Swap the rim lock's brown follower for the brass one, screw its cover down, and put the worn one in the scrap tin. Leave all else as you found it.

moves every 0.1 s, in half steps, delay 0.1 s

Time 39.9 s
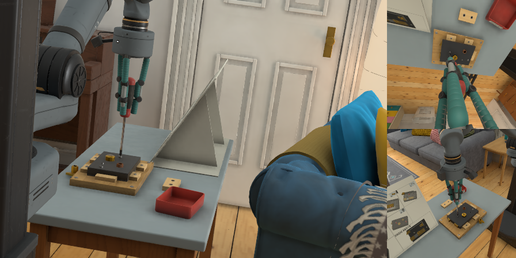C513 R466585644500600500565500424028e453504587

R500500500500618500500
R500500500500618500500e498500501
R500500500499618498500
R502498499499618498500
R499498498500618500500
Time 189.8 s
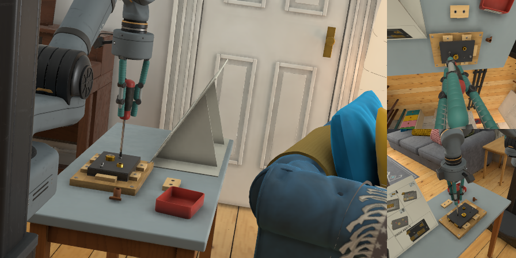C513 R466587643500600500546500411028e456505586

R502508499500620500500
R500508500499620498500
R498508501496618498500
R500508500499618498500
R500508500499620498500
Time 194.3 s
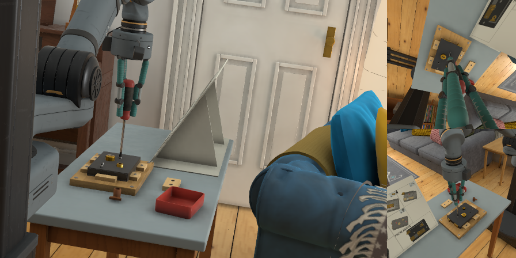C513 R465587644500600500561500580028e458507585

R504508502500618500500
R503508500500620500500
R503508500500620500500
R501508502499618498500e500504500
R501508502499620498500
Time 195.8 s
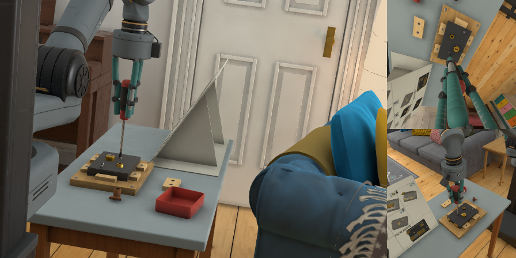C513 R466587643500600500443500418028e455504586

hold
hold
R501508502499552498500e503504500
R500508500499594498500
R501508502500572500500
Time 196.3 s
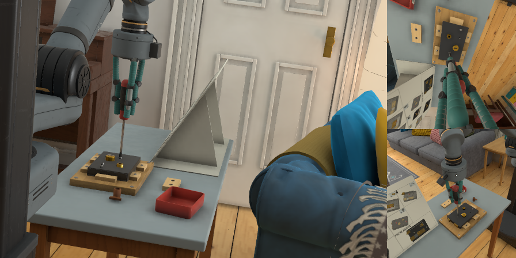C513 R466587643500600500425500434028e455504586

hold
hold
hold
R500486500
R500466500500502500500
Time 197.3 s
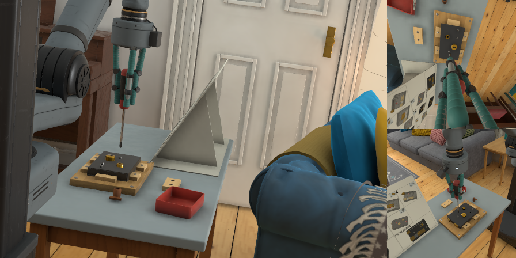C513 R465580642500600500434500425028e454501584

R489500478501398502500
R492500479501394502500
R492500481498392501500
R490500483498392501500
R489500481500392500500
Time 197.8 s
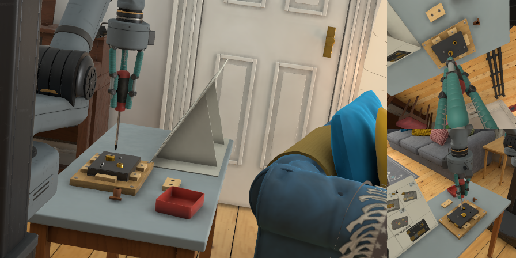C513 R463580637500600500526500403028e454498579

R492500481501394502500
R492500481500394503500
R492502481498394501500
R489500481500392500500
R488500479500392500500
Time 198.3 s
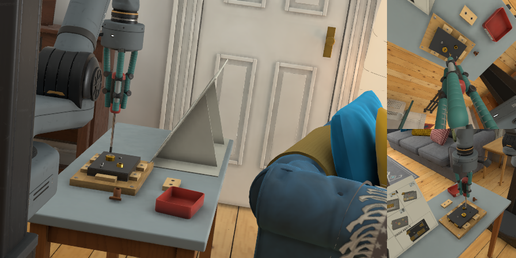C513 R460581631500600500596500472028e454495574

R491500480498392501500e507498483
R491500480498394501500
R491500480500394503500
R488500479500394503500
R489500481500396500500
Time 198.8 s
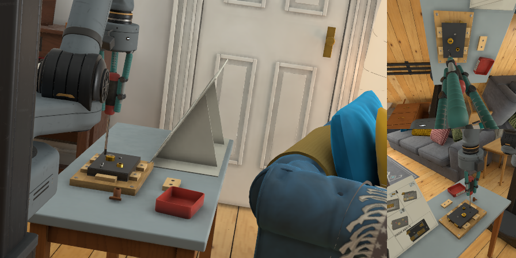C513 R457581626500600500574500567028e455493569

R493500483500406500500
R494500485500418500500
R494500487500436500500
R496502491500454500500
R497506495498460501500
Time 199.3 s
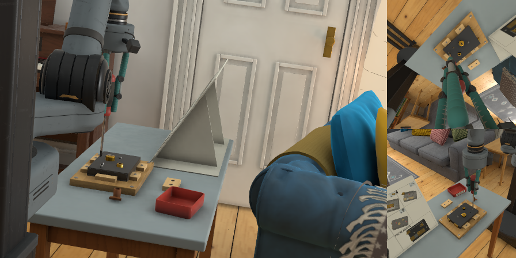C513 R455581622500600501507499600028e455491565

R499508498498462501500
R500508500500466500500
R500508500500472500500
R500504500500484500500
hold
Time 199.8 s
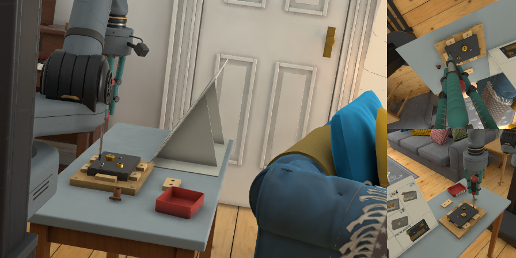C513 R455583621500600500476500597028e455491565

hold
hold
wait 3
R503502498500464500500
R507506495500428500500
R508508494501416502500
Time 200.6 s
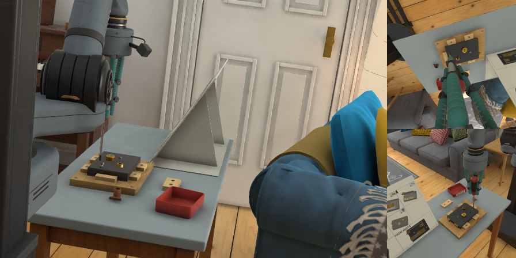C513 R455583621500600500457500590028e455491565

R507506495501422502500
R505508497500452500500
R502510499
R500510500500498500500
R502510499500508500500
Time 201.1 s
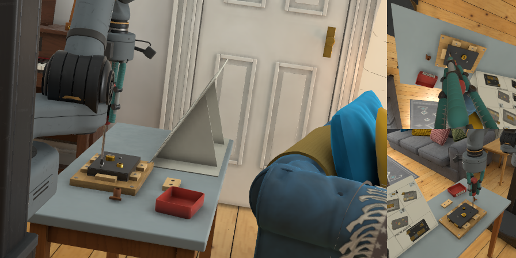C513 R457586620500600500422500562028e456492565

R500510500500550500500
R501510502499594498500
R500510503499614498500e501506504
R501510502499618498500
R503510500500618500500
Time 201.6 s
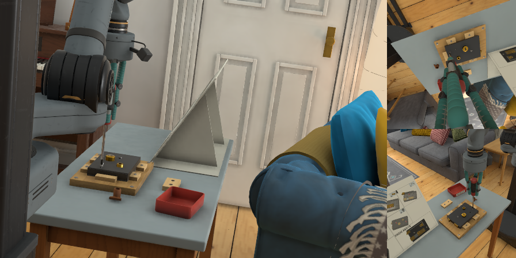C513 R456586620501600500480500598028e456492565

R503508500500618500500
R501508502499618498500
R501508502499618498500
R503508500499618498500
R503508500500618500500
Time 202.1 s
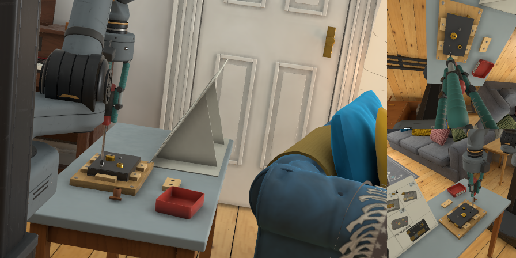C513 R457586621500600500578499562028e456491565

R503508500500618500500
R503508500500620500500
R503508500499618498500
R503508500499618498500
R502508499499618498500
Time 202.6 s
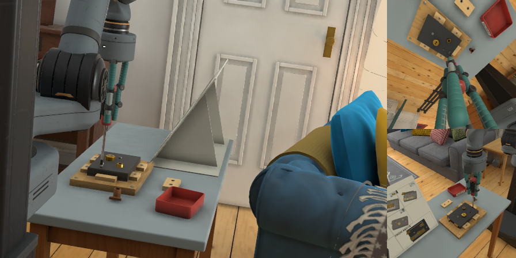C513 R457586621500600500591500458028e455490566

R502508499499618498500e500502500
R502508499499618498500
R502508499500618500500
R502508499499620498500
R500508500499618498500
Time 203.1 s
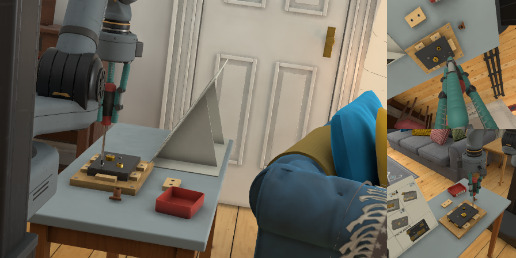C513 R457586620499600500503500400028e454489566

R499508498499618498500
R499508498499618498500
R500508500499620498500
R498506501499610498500
R500500500499568498500
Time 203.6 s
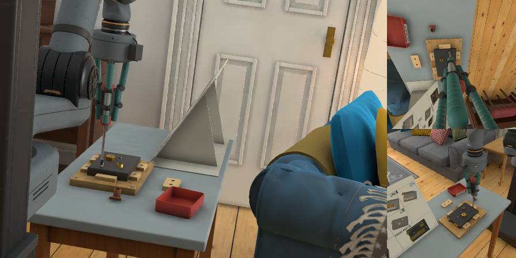C513 R457586620500600501412500452028e452488566

R500492500499518498500
R503490500500456500500
R503492500500406500500
R502498499500386500500
R501500502501384502500e515508497
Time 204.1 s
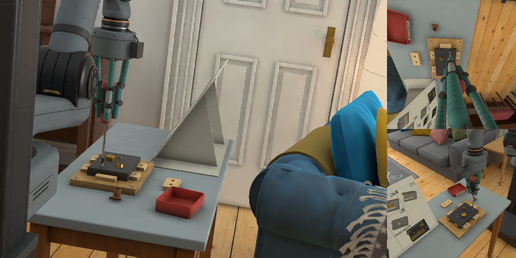C513 R457585620500600500429500430028e451488566

R501500502500384503500
R500500500500382503500
R498500501501382502500
R500500503501382502500
R501500502500382500500
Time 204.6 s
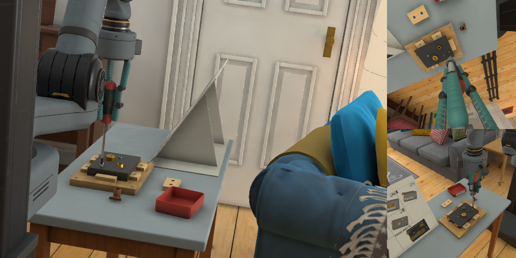C513 R457585620500600500532500405028e454489565

R501500502500384500500
R500500500501382502500
R498498501500382503500
R498498501500382500500
R498500501500382500500
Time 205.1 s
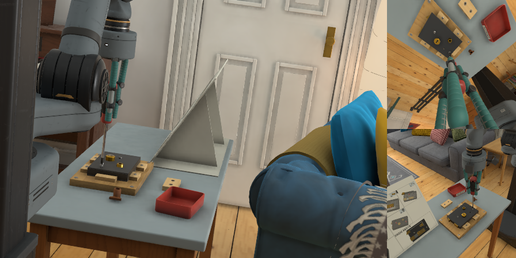C513 R457585621500600500599500487028e455490565

R499500498500382500500
R499500498500382503500
R500500500500382503500
R500500500500382500500
R499500498500382500500
